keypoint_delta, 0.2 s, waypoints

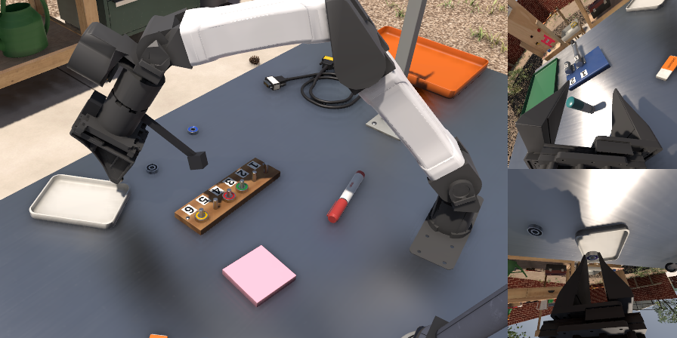R -194 540 643, -51 86 5, -8 1 -100, 21. L -162 476 210, -73 42 54, 66 64 39, 75. Camera 600, 3 63 78, 100 -4 0

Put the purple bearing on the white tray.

R481513497499500486502500505
